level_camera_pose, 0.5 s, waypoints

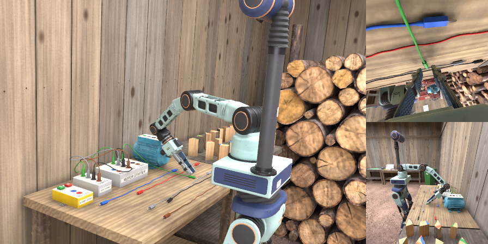R 76 606 1839, 65 70 -31, 42 0 91, 30. Base. Camera 646, 1 19 98, 100 -6 0
R519651710565570469542500591030 B500500500

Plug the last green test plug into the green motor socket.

R518656710563572471541501591023
